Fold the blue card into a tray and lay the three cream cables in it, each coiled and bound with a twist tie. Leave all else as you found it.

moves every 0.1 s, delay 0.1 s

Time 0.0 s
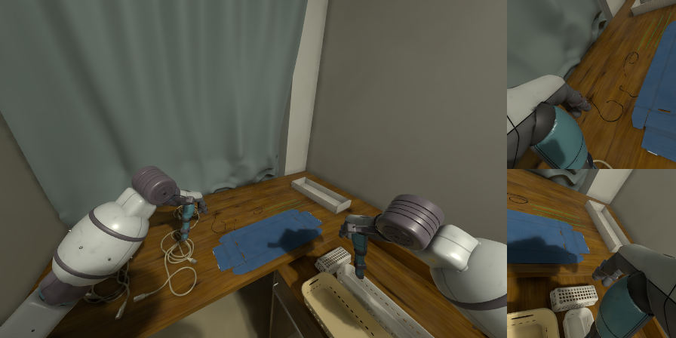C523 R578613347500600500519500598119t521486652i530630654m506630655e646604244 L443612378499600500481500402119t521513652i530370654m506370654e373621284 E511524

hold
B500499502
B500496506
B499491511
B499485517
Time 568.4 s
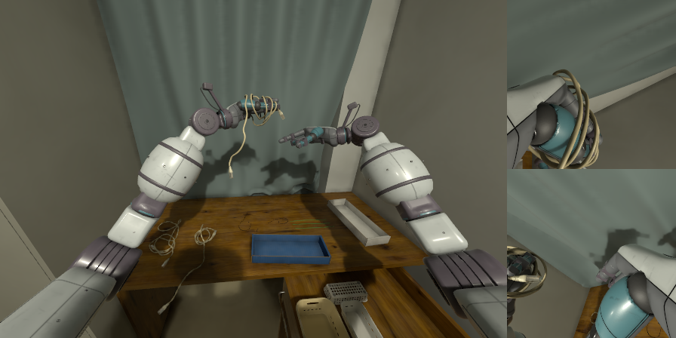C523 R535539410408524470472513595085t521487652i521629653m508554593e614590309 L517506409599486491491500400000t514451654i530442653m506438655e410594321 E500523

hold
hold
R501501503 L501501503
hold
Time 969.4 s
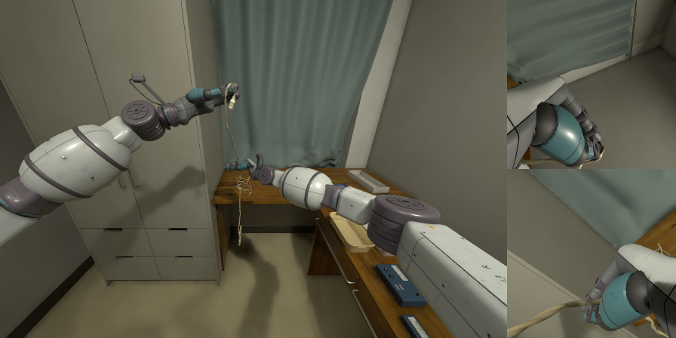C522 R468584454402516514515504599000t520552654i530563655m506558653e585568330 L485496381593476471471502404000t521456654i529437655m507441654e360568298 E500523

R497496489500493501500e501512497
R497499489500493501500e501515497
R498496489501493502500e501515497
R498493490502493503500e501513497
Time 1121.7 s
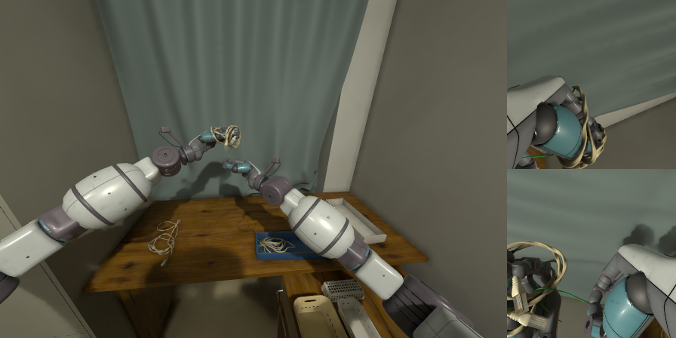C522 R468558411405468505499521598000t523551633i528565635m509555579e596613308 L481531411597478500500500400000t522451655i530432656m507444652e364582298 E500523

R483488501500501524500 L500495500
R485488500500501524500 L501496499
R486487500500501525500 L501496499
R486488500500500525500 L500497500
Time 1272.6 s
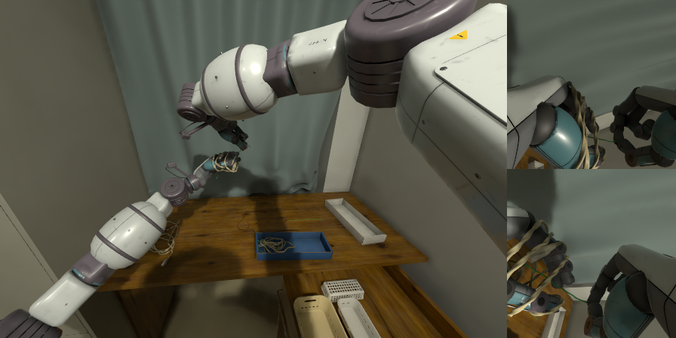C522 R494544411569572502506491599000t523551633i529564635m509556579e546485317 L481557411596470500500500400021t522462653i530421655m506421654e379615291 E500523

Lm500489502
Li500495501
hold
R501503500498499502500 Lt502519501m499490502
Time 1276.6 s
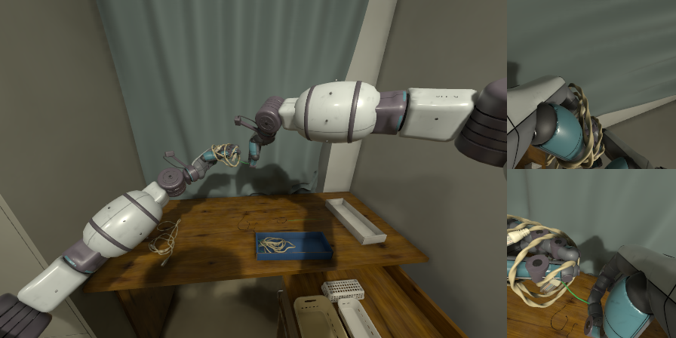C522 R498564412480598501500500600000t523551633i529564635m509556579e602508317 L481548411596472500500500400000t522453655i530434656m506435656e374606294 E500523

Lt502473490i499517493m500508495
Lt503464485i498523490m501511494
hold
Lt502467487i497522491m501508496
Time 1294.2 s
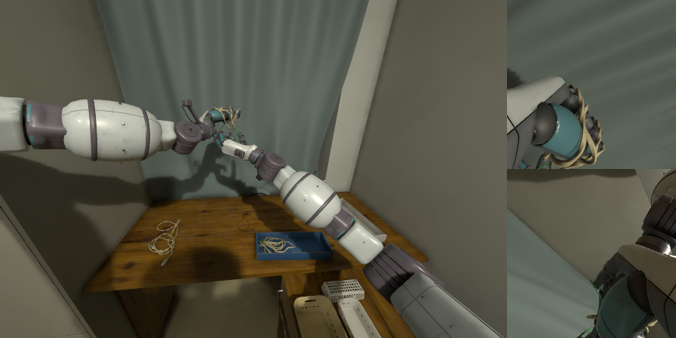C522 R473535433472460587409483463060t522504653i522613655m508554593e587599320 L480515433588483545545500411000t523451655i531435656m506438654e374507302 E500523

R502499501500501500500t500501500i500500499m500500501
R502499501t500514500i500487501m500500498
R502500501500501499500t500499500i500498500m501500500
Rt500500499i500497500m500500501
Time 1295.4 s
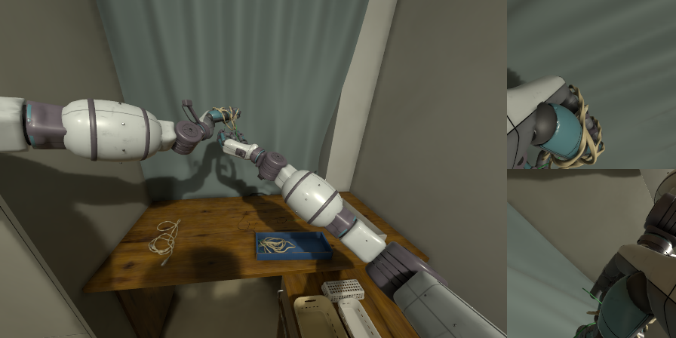C522 R475535434474459587408485465029t522523653i522591654m508554592e589598320 L480515433588483545545500411000t523451655i531435656m506438654e374507302 E500523

Rt501511498i502490498m500500496
R500501501500501499500t499498502i499502502m500500496
R501500501501501499500t499493503i498506503m500500496
R501501500501501499500t499493503i498506503m500500496
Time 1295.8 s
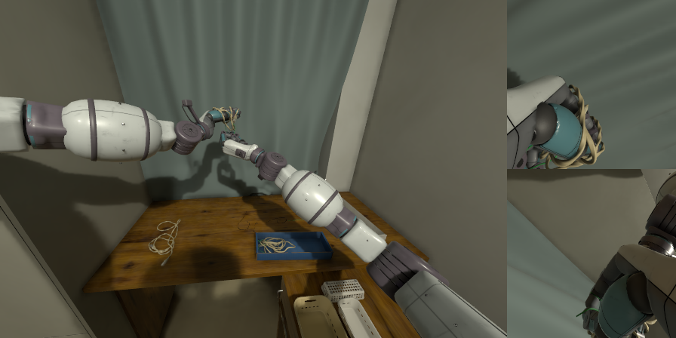C522 R475535434474460588407486466000t523549648i526567649m508554587e589598320 L480515433588483545545500411000t523451655i531435656m506438654e374507302 E500523

Ri499505503m500500496
Rt499496502i499504502m500501497
Rm500501499
Rm500501502
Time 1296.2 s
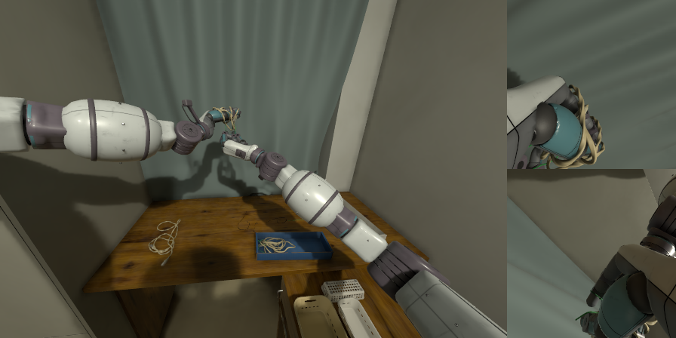C522 R475536434475459588407487467004t522540652i524575654m509555581e590598320 L480515433588483545545500411000t523451655i531435656m506438654e374507302 E500523

Rm500500504
Rt500502500i500499500m500499505
R501500499t501510497i502490497
R501500498t502520494i503481494m501500500
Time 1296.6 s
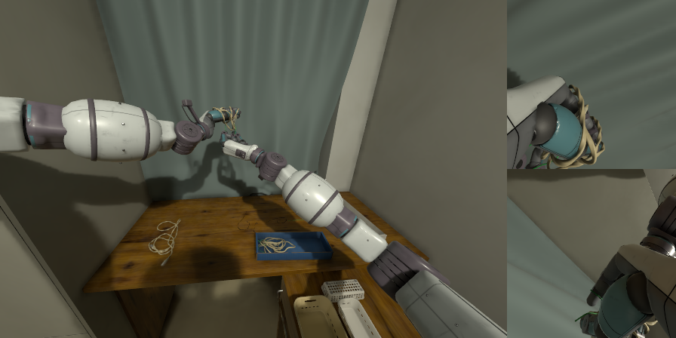C522 R475536434475459588407487467004t522540652i524575654m509554585e590598320 L480515433588483545545500411000t523451655i531435656m506438654e374507302 E500523

R501500497t503524491i504476491m500500497
R501500497m500500496
R501500497t502517493i503484493m500500496
R501500497m500500497
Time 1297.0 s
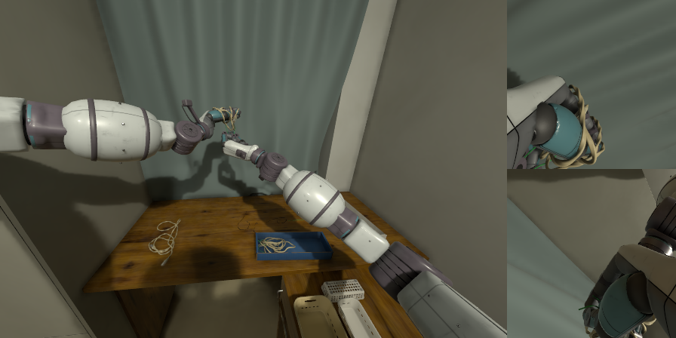C522 R475536433475459588407487467000t522550650i526565651m509554583e591598319 L480515433588483545545500411000t523451655i531435656m506438654e374507302 E500523

R501500497t502518493i503483493m500501497
R501500498
R501500498m500501498
R501500498t503519493i504481492m500501499
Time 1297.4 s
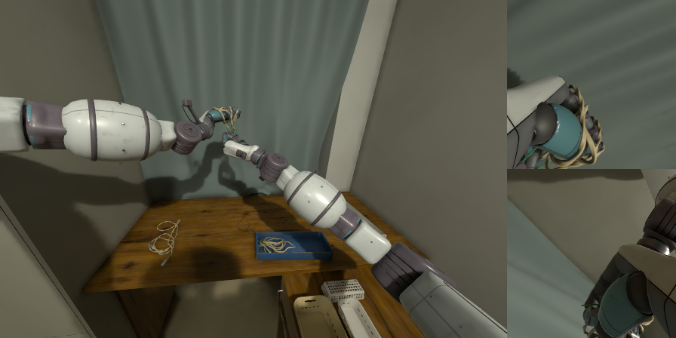C522 R476536432475459588407487467000t522551650i525565652m509555580e592598319 L480515433588483545545500411000t523451655i531435656m506438654e374507302 E500523

R501500498
Rt503520492
Rt503521492i504480491
hold
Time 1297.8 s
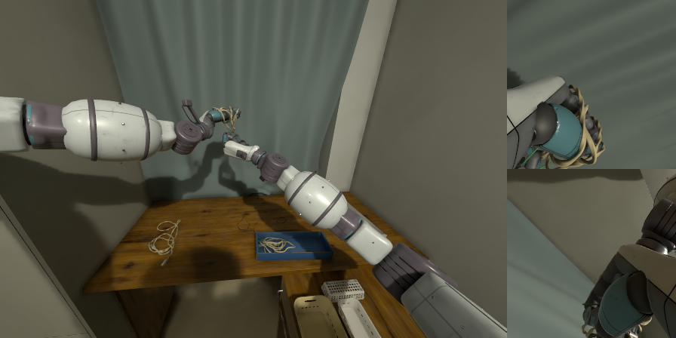C522 R476536431475459588407487467000t522551651i525564652m509556579e592598319 L480515433588483545545500411000t523451655i531435656m506438654e374507302 E500523

Rt503520492i504481491
Rt501506498i501495498m500500502
Rt500476503i498524503m500499506
Rt499455503i496541503m500497510
Rt500457502m500499511
Ri498527499
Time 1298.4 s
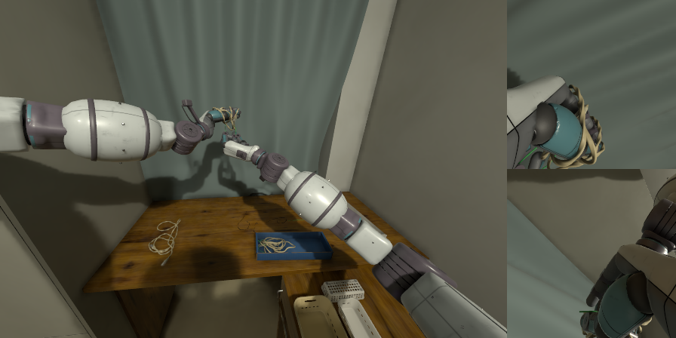C522 R476536431475459588407487467003t522542653i524575654m509555583e592598319 L480515433588483545545500411000t523451655i531435656m506438654e374507302 E500523

Rm500501505
hold
hold
hold
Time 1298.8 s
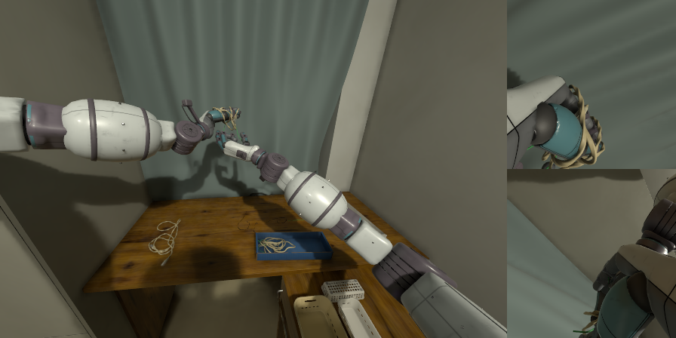C522 R476536431475459588407487467057t522506653i521610655m509554593e592598319 L480515433588483545545500411000t523451655i531435656m506438654e374507302 E500523

hold
hold
hold
hold
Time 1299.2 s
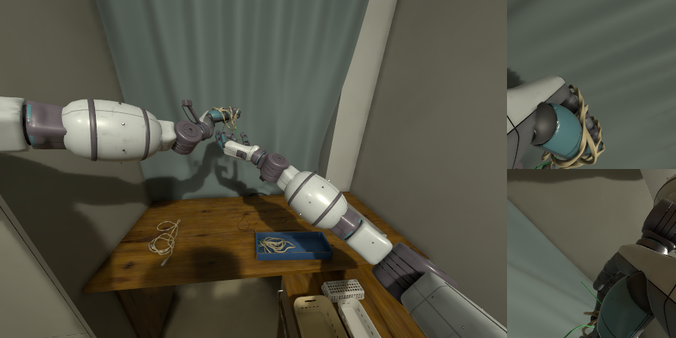C522 R476536431475459588407487467057t522505653i521611655m509554593e592598319 L480515433588483545545500411000t523451655i531435656m506438654e374507302 E500523

hold
hold
R500501500
hold
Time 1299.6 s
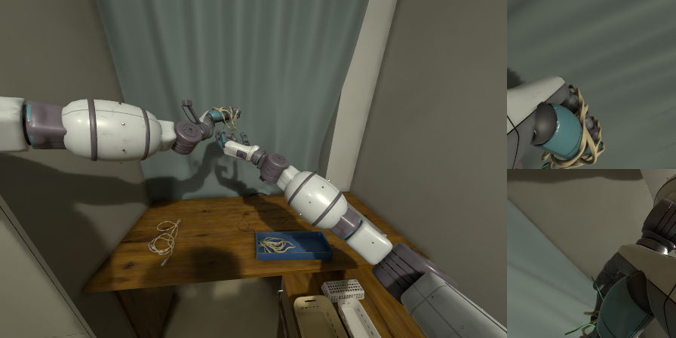C522 R476536431475459588407487467057t522505653i521611655m509554593e592598319 L480515433588483545545500411000t523451655i531435656m506438654e374507302 E500523

hold
hold
hold
hold
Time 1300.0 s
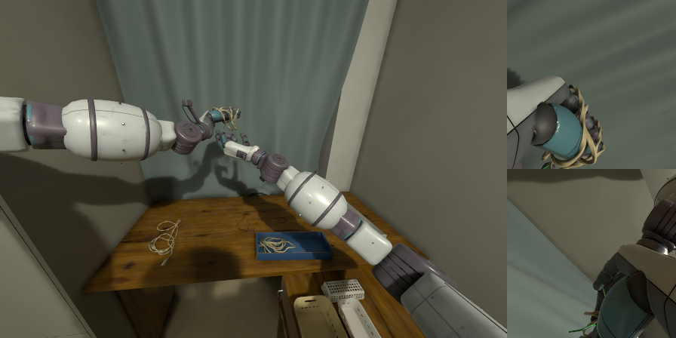C522 R476536431475459588407487467057t522505653i521611655m509554593e592598318 L480515433588483545545500411000t523451655i531435656m506438654e374507302 E500523

hold
hold
R499500500
hold
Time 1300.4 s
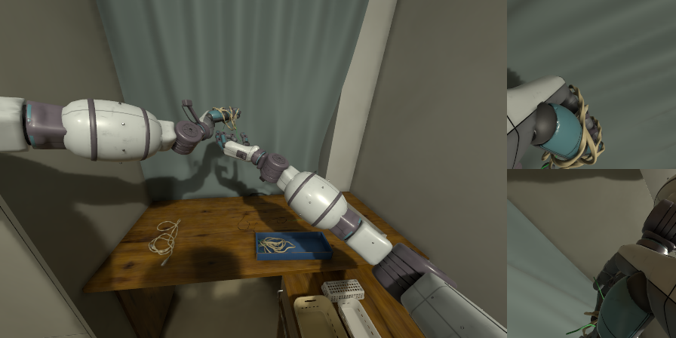C522 R476536431475459588407487467057t522505653i521611655m509554593e592598318 L480515433588483545545500411000t523451655i531435656m506438654e374507302 E500523

hold
hold
hold
hold
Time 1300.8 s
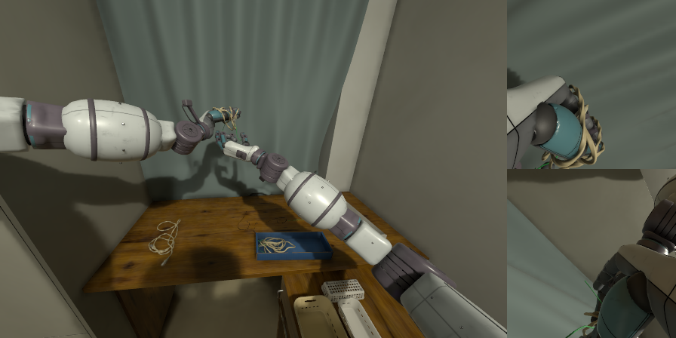C522 R476536431475459588407487467057t522505653i521611655m509554593e592598319 L480515433588483545545500411000t523451655i531435656m506438654e374507302 E500523

R500501501
hold
R500500500
hold
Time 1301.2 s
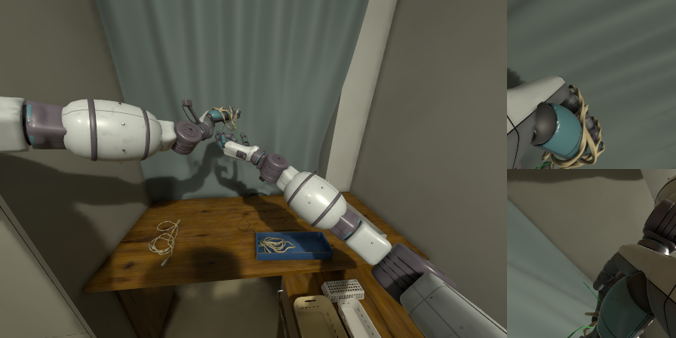C522 R476536431475459588407487467057t522505653i521611655m509554593e592598319 L480515433588483545545500411000t523451655i531435656m506438654e374507302 E500523

hold
hold
hold
hold
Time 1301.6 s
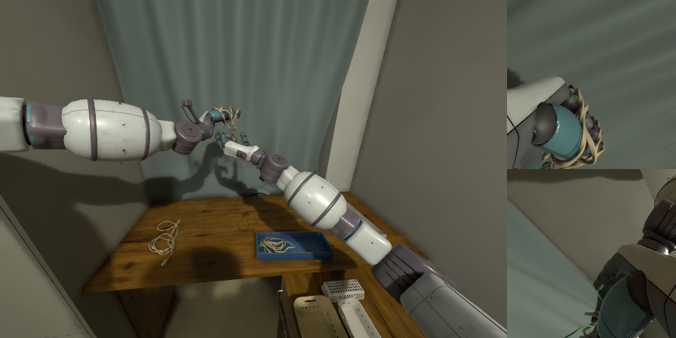C522 R476536431475459588407487467057t522505653i521611655m509554593e592598319 L480515433588483545545500411000t523451655i531435656m506438654e374507302 E500523

hold
hold
hold
hold
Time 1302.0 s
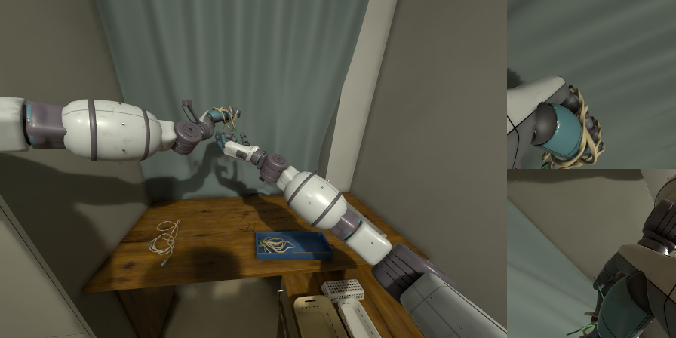C522 R476536431475459588407487467057t522505653i521611655m509554593e592598319 L480515433588483545545500411000t523451655i531435656m506438654e374507302 E500523

hold
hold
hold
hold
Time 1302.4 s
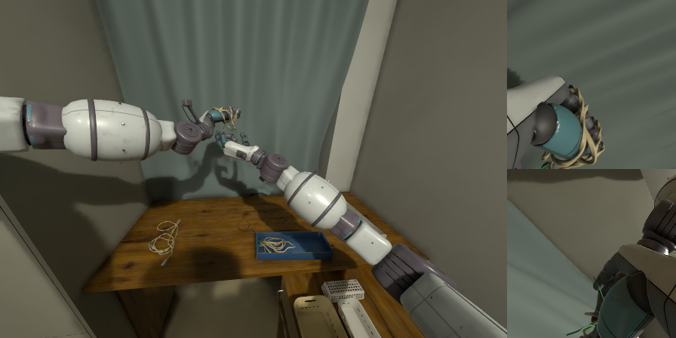C522 R476536431475459588407487467057t522505653i521611655m509554593e592598319 L480515433588483545545500411000t523451655i531435656m506438654e374507302 E500523

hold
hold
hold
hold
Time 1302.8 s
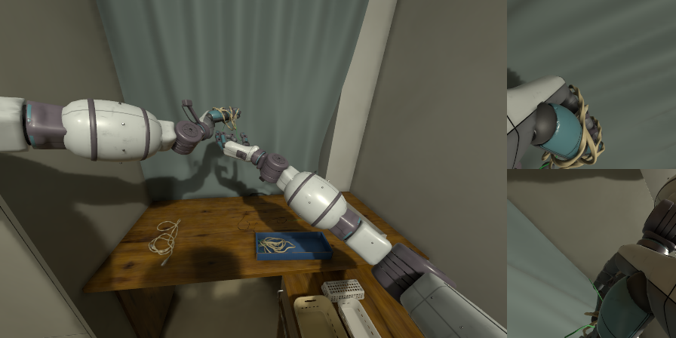C522 R476536431475459588407487467057t522505653i521611655m509554593e592598319 L480515433588483545545500411000t523451655i531435656m506438654e374507302 E500523

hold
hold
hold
Rt500503500i500497500
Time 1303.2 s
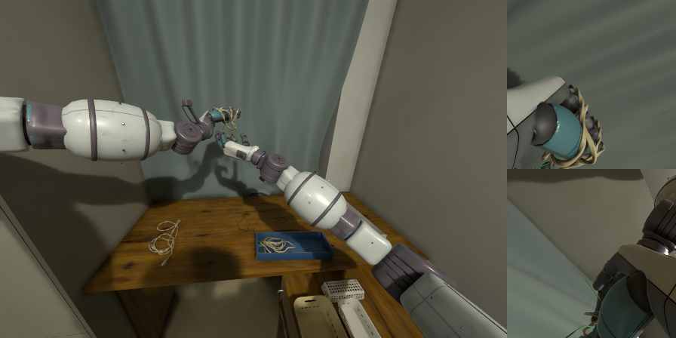C522 R476536431475459588407487467057t522505653i521611655m509554593e592598319 L480515433588483545545500411000t523451655i531435656m506438654e374507302 E500523

R501501500t500505500i500495500
R501501499501500499500t500505500i500495500
Rt500505500i500495500
R501500499501500500500t500504500i500495500
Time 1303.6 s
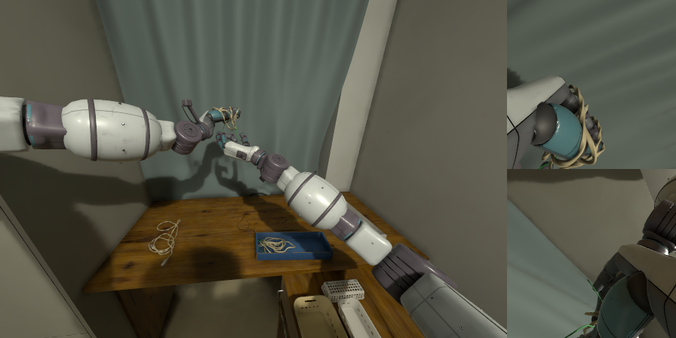C522 R476536431474459588407487467052t521508653i521607655m509554593e592598318 L480515433588483545545500411000t523451655i531435656m506438654e374507302 E500523

R501500500501500500500t500504500
R501501500i500497500
R501500499501500500500t500511500i501489500m500500497
Rt500501500i500497500m499500500
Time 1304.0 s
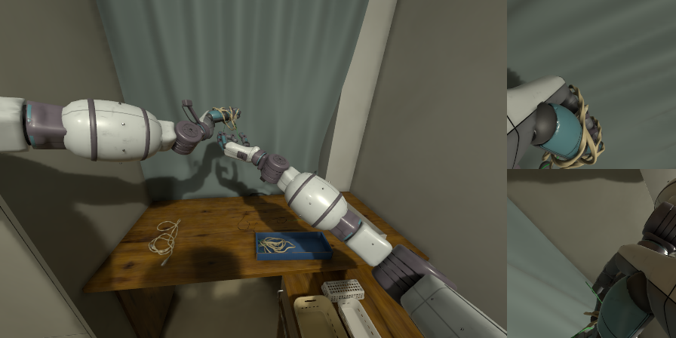C522 R476536431474458587406489467045t522513653i521602655m509554593e592599318 L480515433588483545545500411000t523451655i531435656m506438654e374507302 E500523

R501500499501500500500t500503500i500496500
R501500500t500503500i500497500
R500502500501500500500t500508500i500492500
R500502500t500511500i500495500
